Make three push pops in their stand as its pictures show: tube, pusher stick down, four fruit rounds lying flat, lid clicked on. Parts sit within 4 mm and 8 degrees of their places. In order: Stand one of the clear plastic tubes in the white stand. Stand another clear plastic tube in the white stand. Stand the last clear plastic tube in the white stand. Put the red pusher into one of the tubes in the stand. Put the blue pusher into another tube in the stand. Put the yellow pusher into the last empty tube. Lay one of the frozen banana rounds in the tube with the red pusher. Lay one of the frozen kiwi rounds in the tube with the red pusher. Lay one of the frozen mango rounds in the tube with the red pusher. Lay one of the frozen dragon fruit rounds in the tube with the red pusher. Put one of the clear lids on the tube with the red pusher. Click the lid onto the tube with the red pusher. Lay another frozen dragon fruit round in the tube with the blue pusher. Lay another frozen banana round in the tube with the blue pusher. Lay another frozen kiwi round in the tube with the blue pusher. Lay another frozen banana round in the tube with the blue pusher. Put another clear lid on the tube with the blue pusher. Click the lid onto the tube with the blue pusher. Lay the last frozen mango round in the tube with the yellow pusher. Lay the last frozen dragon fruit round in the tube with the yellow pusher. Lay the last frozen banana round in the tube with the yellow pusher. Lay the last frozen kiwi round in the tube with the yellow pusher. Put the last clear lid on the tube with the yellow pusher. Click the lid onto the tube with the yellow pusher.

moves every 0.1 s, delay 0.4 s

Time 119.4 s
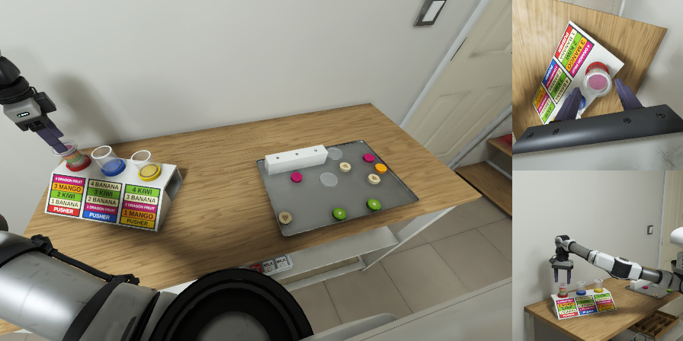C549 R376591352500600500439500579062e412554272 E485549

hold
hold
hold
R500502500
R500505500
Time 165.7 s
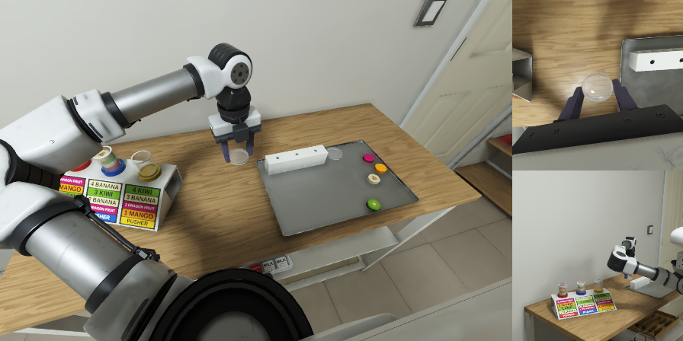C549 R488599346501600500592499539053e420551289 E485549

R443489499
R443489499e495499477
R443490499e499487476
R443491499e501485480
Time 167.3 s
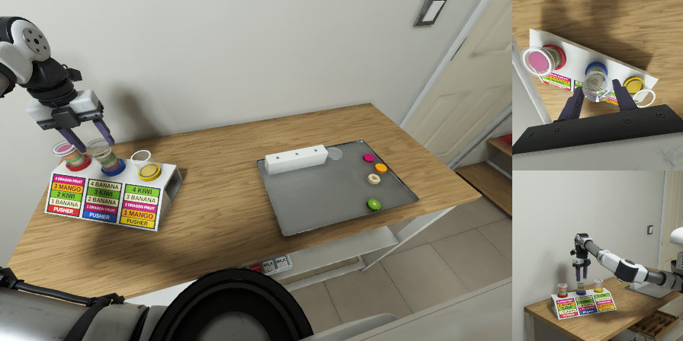C549 R403590347500600500592500539053e409554259 E485549

hold
R501500501
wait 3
R500503500
R500506500
R500507500
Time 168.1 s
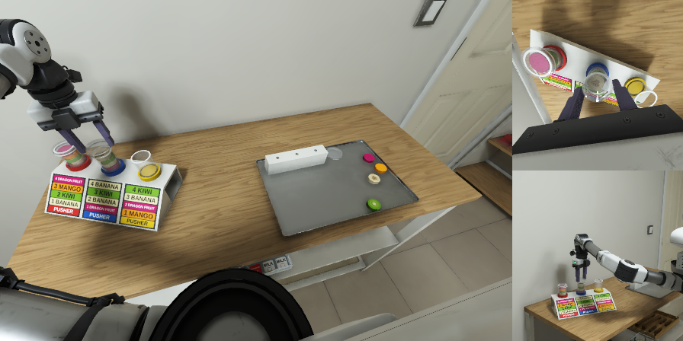C549 R403590347500600500592500539053e409554259 E485549

R500505500
R500504500
R500504500
hold
hold
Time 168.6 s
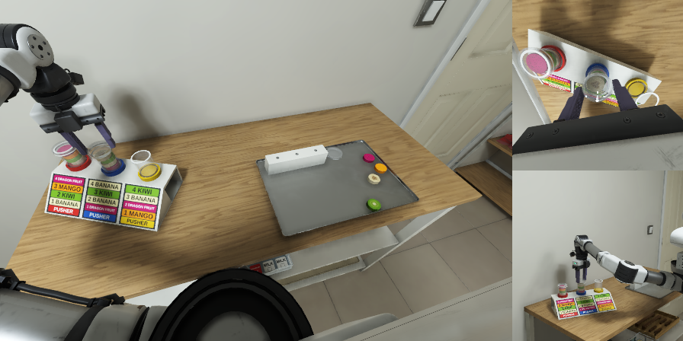C549 R403592347500600500592500539053e409555259 E485549

R500498500
R500495500
R500494500
hold
hold
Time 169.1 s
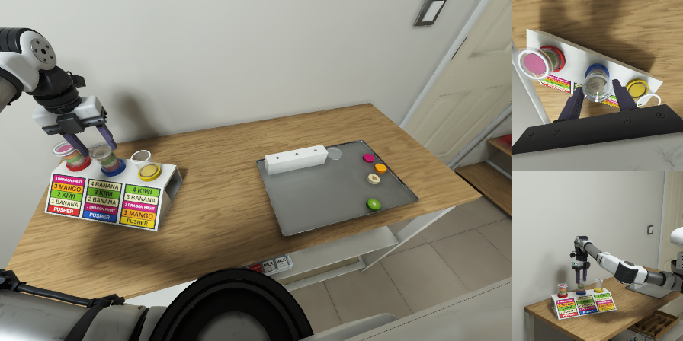C549 R403593347500600500592500539053e409555259 E485549

hold
R500501500
R500502500
R499503500
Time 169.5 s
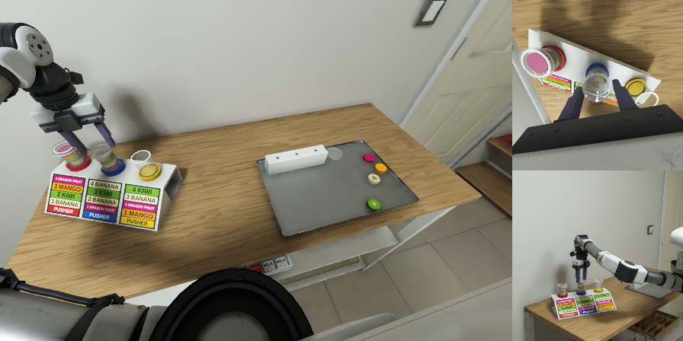C549 R403591347500600500592500539053e409555259 E485549

R499503500
R500504500
R500504500
hold
R500502500
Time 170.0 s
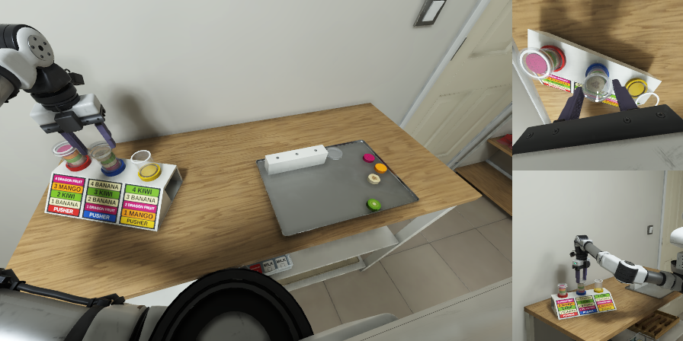C549 R403592347500600500592500539053e409555259 E485549

hold
hold
R500498500
R500494500
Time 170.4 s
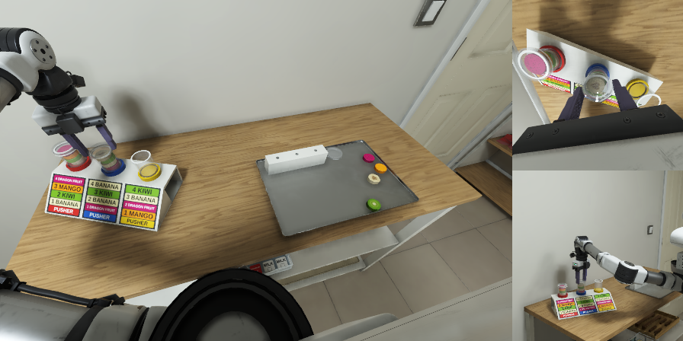C549 R402593347500600500592500539053e409555259 E485549

R500494500
hold
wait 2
R500501500
R500502500
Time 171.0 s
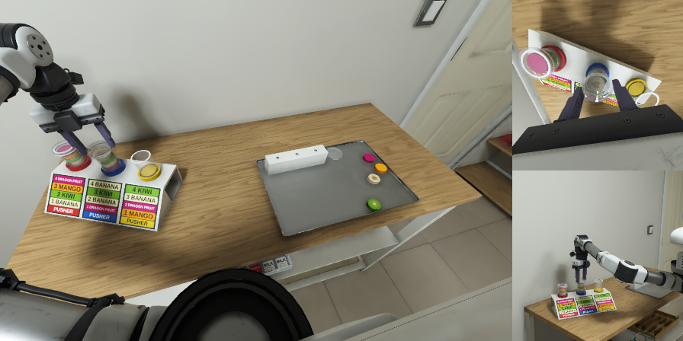C549 R402591347500600500592500539053e409555259 E485549

R500503500
R500504500
R500504500
R500504500
hold
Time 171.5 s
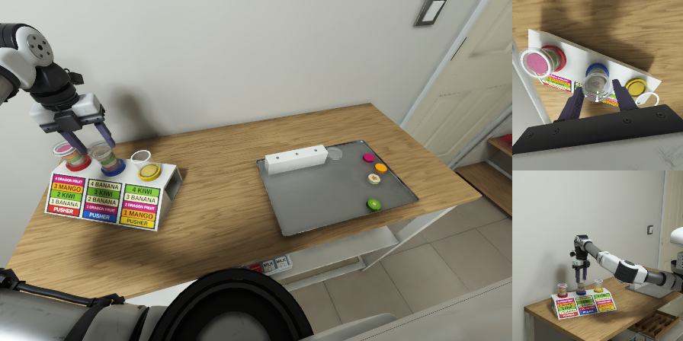C549 R402591347500600500592500539053e409555259 E485549

hold
R500498500
R500494500
hold
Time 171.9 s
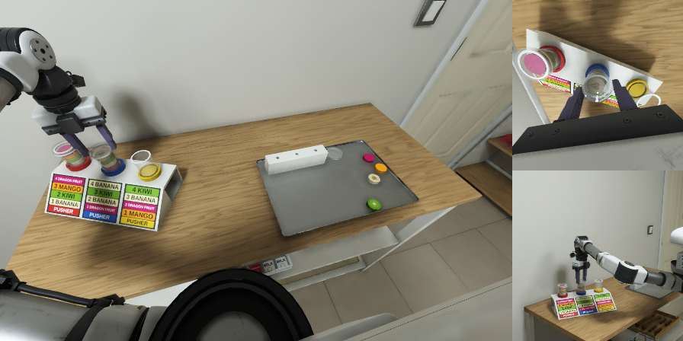C549 R403593347500600500592500539053e409556259 E485549

R500497500
hold
hold
R500501500
R500502500
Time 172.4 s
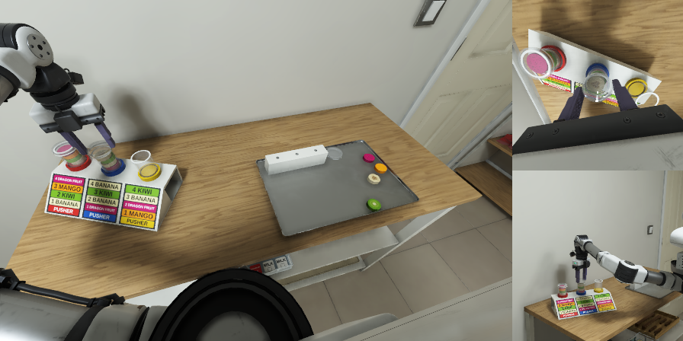C549 R402591347500600500592500539053e409555259 E485549

R500503500
R500503500
R499504500
R499504500
R500503500
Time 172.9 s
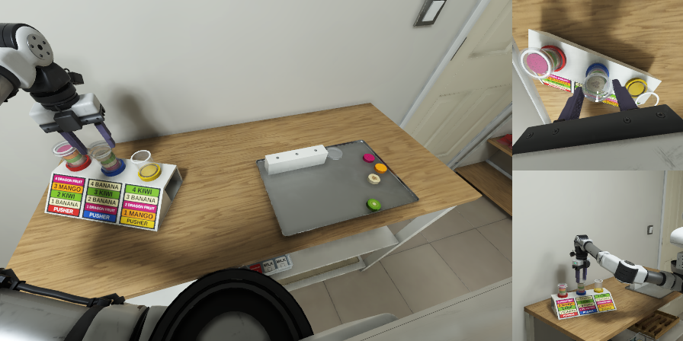C549 R402591347500600500592500539053e409555259 E485549

hold
hold
hold
R500502500
